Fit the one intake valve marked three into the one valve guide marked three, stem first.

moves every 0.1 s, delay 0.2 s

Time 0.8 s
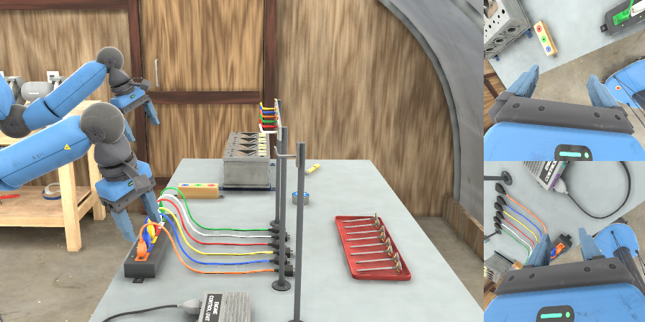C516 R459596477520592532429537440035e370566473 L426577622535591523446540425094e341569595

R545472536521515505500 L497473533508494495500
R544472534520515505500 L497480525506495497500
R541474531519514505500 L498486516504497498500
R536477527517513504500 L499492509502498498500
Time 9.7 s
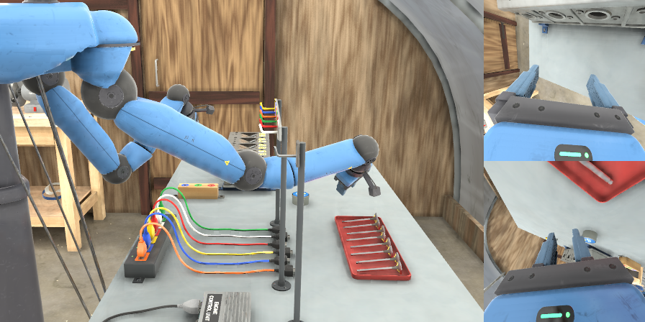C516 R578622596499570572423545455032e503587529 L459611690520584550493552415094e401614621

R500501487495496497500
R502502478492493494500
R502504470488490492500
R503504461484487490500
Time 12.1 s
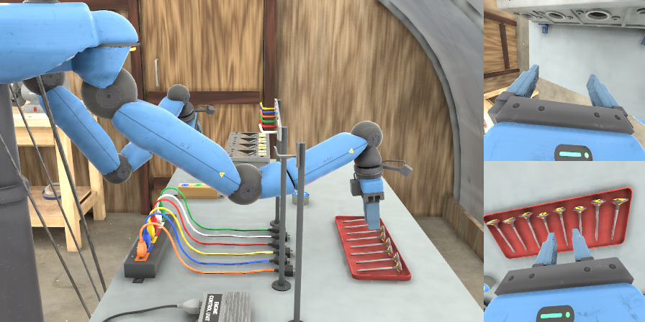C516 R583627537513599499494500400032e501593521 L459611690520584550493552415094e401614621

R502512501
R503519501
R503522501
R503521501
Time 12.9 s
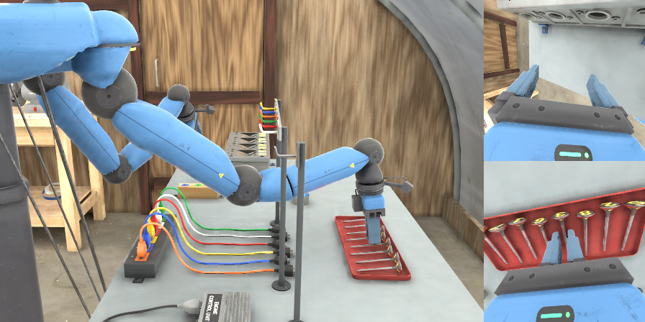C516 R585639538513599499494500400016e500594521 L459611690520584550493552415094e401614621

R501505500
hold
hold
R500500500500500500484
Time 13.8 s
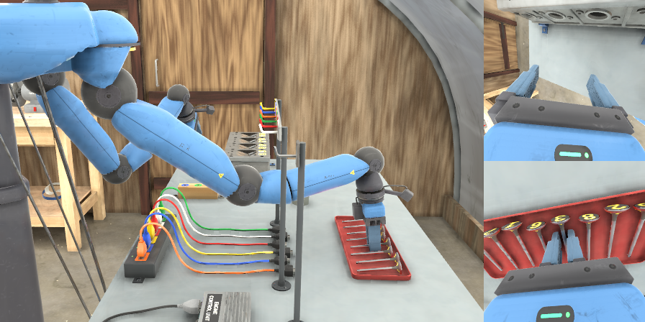C516 R585643538513599499494500400005e500594521 L459611690520584550493552415094e401614621

hold
hold
R500494500
R500487500
R500478500
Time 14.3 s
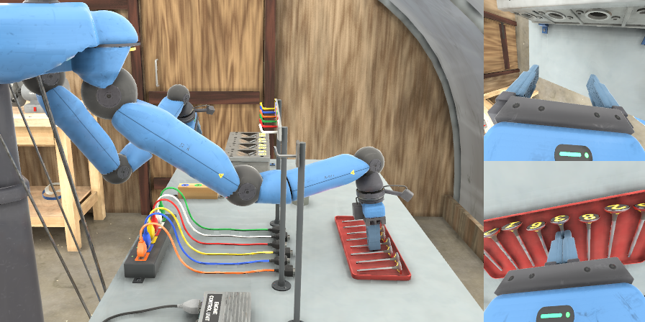C516 R585642538513599499494500400004e500593521 L459611690520584550493552415094e401614621

R499472499
R499471499
R499474500
R500480500
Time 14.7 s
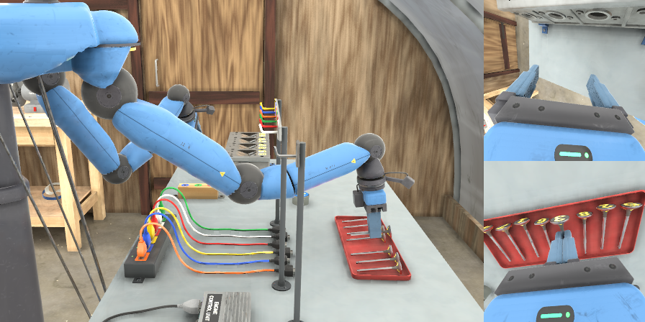C516 R585630538513599499494500400004e502592521 L459611690520584550493552415094e401614621

R500487500
hold
R500498500
hold
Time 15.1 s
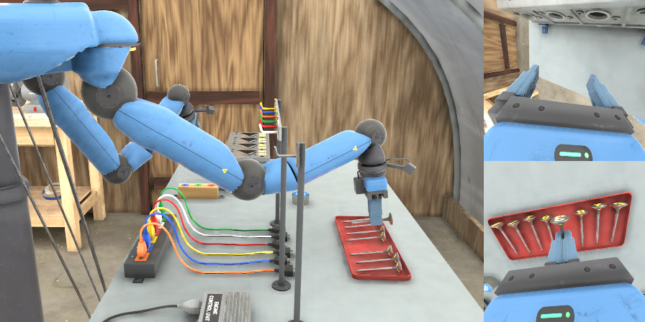C516 R585626538513599499494500400004e503590522 L459611690520584550493552415094e401614621

hold
R502498496498501498500
R505496492494502497500
R509494487489503495500
R513491482485503492500
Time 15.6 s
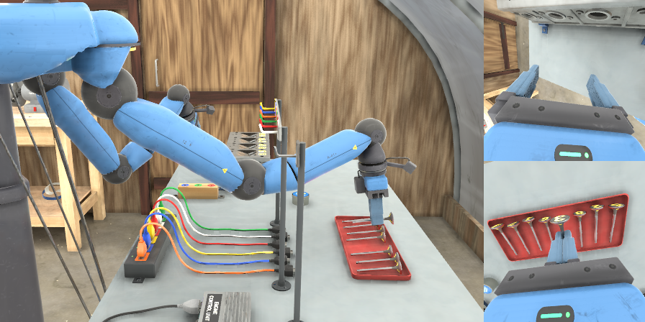C516 R586625536515599495493496400004e503590522 L459611690520584550493552415094e401614621

R516488476480504489500
R519484470477505488500
R519481468475504488500
R519479466474503489500
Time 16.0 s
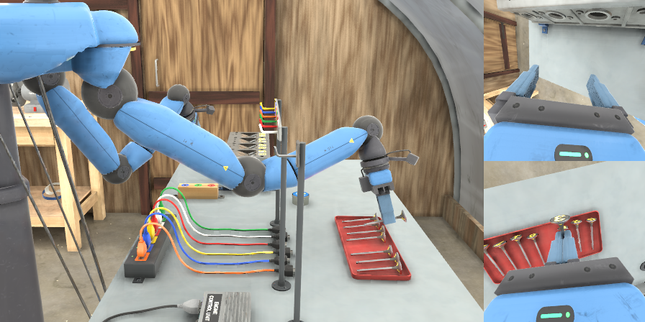C516 R593620526527590467484470406004e503589525 L459611690520584550493552415094e401614621

R518477465474502489500
R518475465473501489500
R517473465473500490500
R517471465473500491500
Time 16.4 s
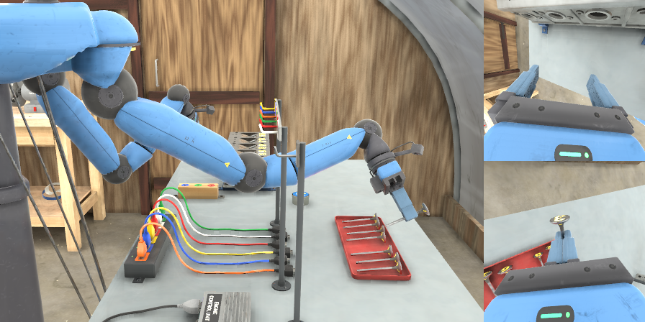C516 R601610511538566435474440424004e504587527 L459611690520584550493552415094e401614621

R516471465473500492500
R515471466473499493500
R514471467474498493500
R513472470476497494500
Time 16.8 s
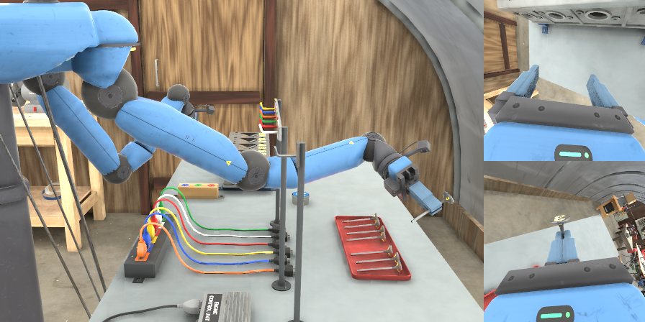C516 R608598496544530415467418453004e505586525 L459611690520584550493552415094e401614621

R511477475480498495500
R508482480484498496500
R505486486488498497500
R503491491492499498500
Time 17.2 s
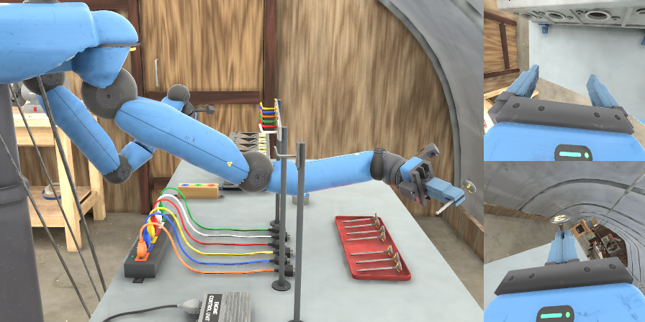C516 R613588484548500412461410479004e506585521 L459611690520584550493552415094e401614621

R501495496
R500498498
hold
hold
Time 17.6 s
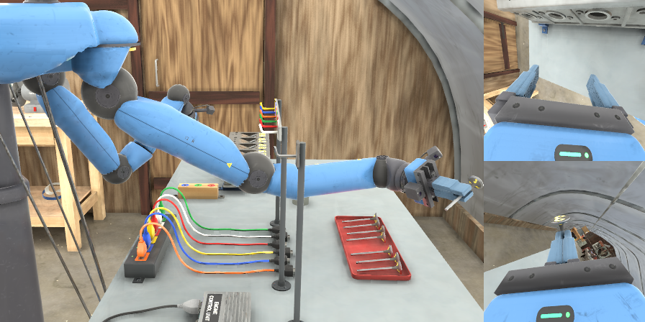C516 R614585482549493413460410485004e507585519 L459611690520584550493552415094e401614621

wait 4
R499499499
hold
hold
hold
B499501500
B498505500
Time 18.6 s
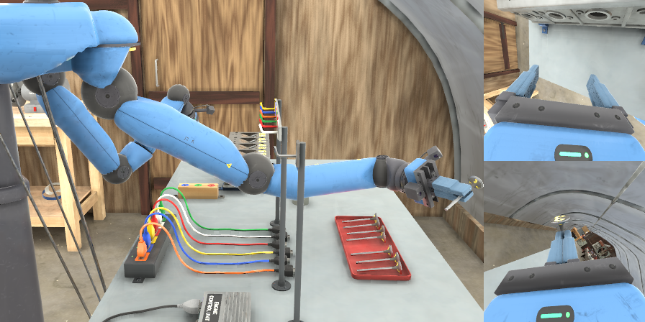C516 R614585482549493413460410485004e506586519 L459611690520584550493552415094e401614621

B495510499
B492515499
B490520499
B488525499
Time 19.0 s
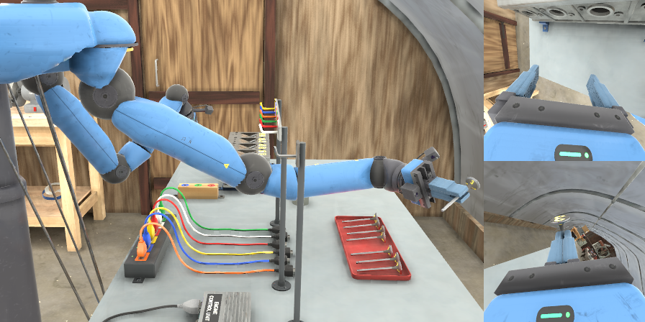C516 R610586483548493413460409485004e502586520 L456612691520584550493552415094e397614623

B485529498
R499499501 B482534498
B481538498
B479541498
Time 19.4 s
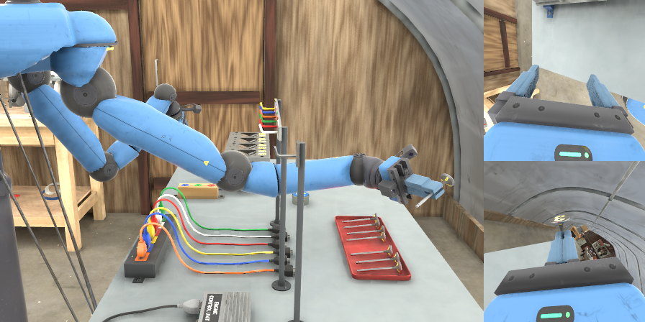C516 R597586488548493413460409485004e490586526 L444611697520584550493552415094e385614629

B478544498
B476548498
B475550497
B473552497
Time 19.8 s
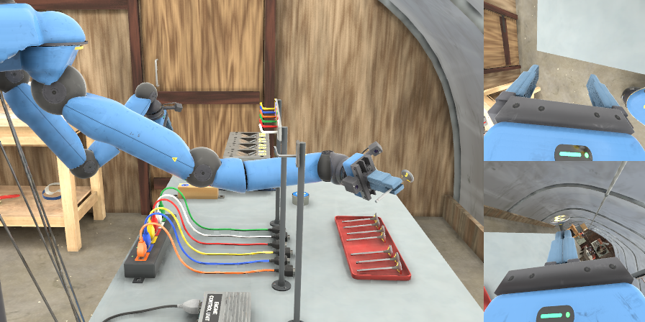C516 R577585496548493412460410485004e470586535 L425611706520584550492552415094e366614638

B472554497
B472555497
B472556497
B472556497
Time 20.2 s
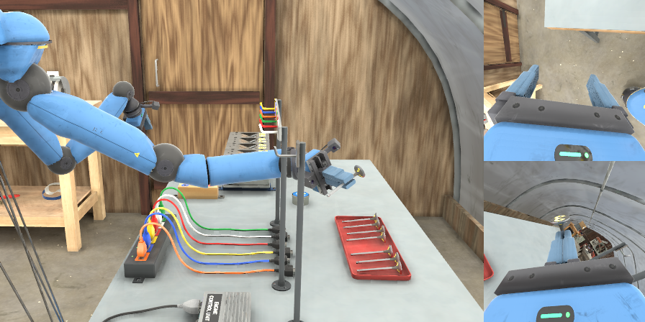C516 R552585505547493412460410486004e446586545 L403611716521584550491552415094e343614649

B472556497
B472555497
B473553497
B474551497
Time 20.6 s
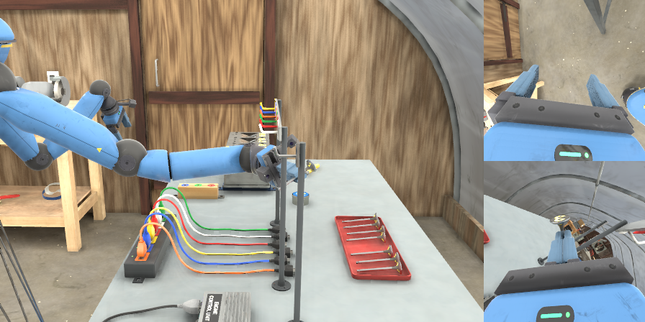C516 R527585515546493411460410486004e421586556 L379611728521584550491552415094e319614661

B475549497
B476547498
B477545498
B479541498
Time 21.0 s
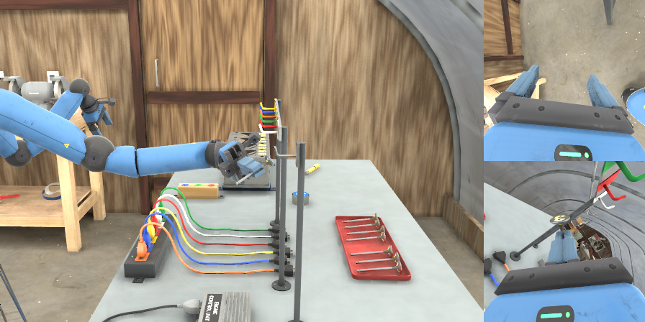C516 R505585524545493411460410487004e399586566 L359611738522584550490552415094e298614672

B481537498
B484532498
B486528498
B488524499
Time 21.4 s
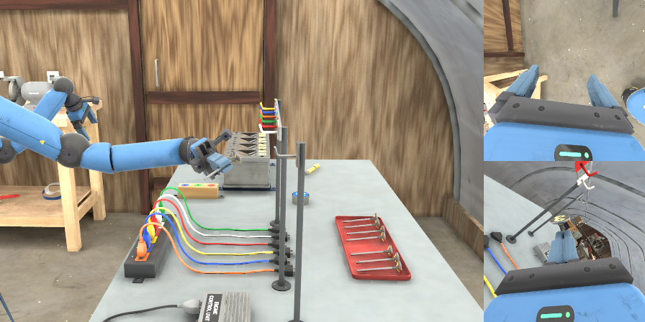C516 R487585532545493411459410487004e382586574 L342611746522584549489552415094e282614680

B490519499
B493514499
B496509499
hold
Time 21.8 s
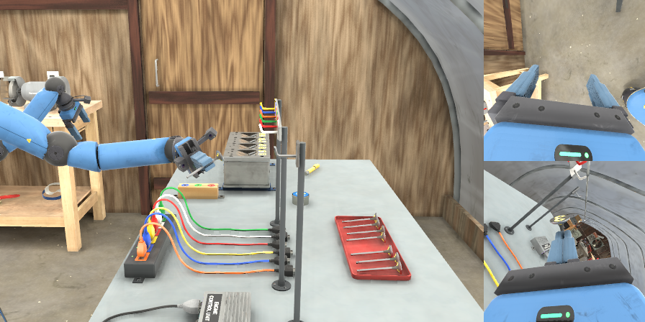C516 R478585535544493411459410487004e373586578 L335611751522584549489552415094e273614685

hold
B502501500
B503503500
B505504500
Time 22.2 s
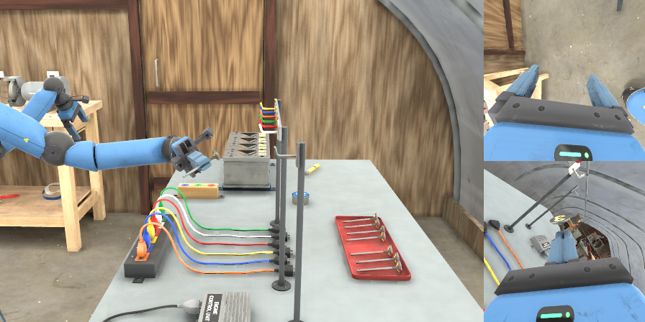C516 R478586535544493411460409487004e373586578 L335611751522584549489553416094e273614686

B506505499
B508507499
B509508498
B511508498
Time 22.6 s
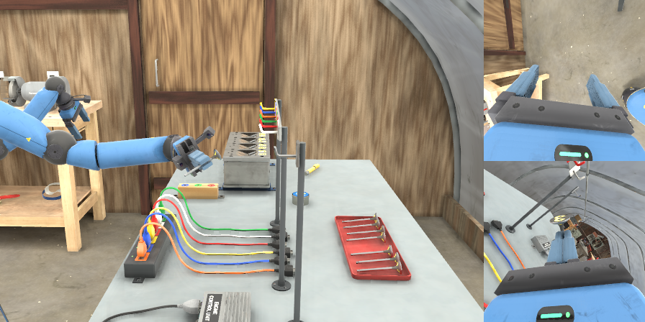C516 R479585539544493410459410487004e374586582 L335611754522584549489552416094e274614689

B512509498
B513510498
B514511498
B516513498
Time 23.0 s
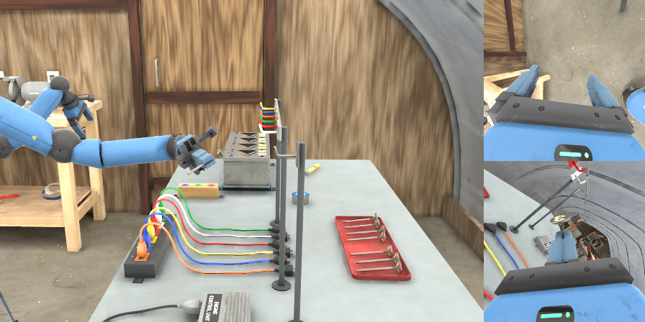C516 R480585543543493410459410487004e375586587 L338611760523584549488552416094e276614695

B518514497
B519515497
B520515497
B521516497
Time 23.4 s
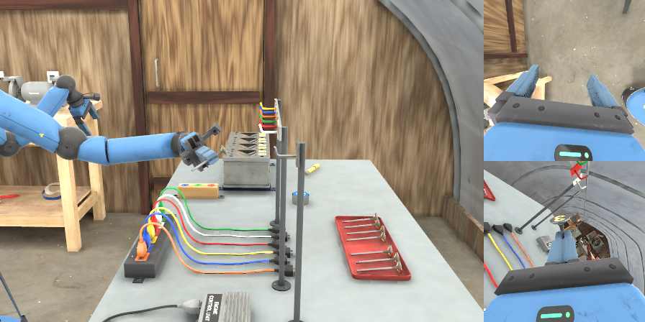C516 R482585551543493410459410488004e378586595 L342611769523584549488552416094e280614704

B522517496
B523519496
B524520496
B526520496
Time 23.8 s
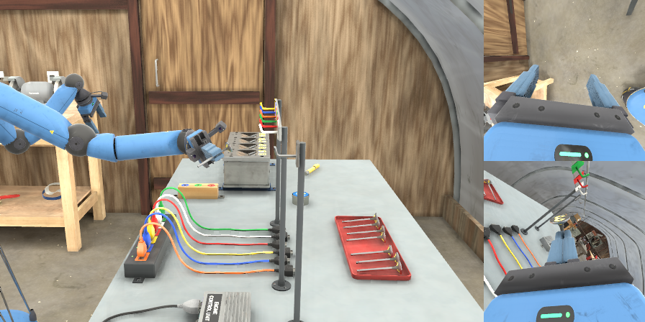C516 R486585561542493409459410488004e381586605 L348611781524584549487553416094e284614715

B527521496
B527522496
B528522496
B530523496
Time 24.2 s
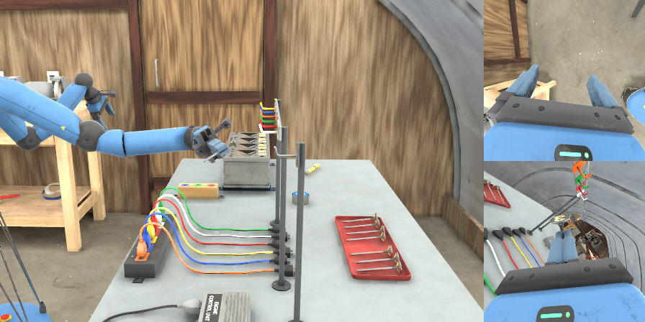C516 R489585571541493409459409489004e386586618 L354611792524584548486552416094e290614729

B531524495
B531525495
B532525495
B533526495
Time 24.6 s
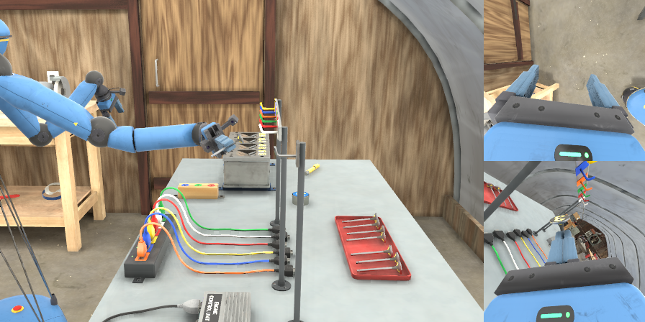C516 R494585584539493408459410489004e391586632 L362611807525584548484552416094e297614745

B533526495
B533526495
B534527494
B535528494
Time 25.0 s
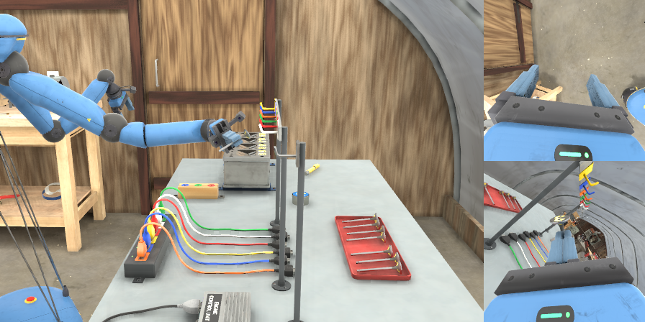C516 R499585600538493408459410490004e397586648 L371611825526584548483552417094e304614762

B536528495
B536528495
B537528494
B537529494
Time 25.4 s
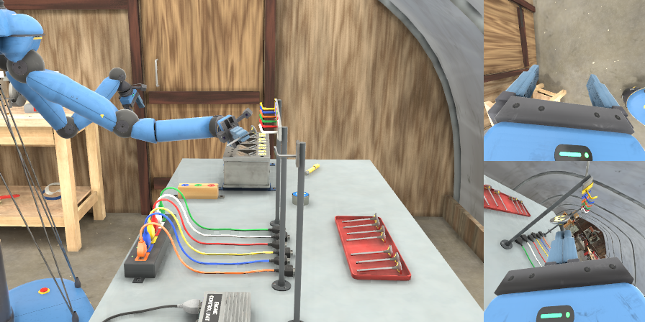C516 R504585613536493407458410491004e403586665 L379611840526584547482552417094e312614780

B537529494
B537529494
B537529494
B537529495
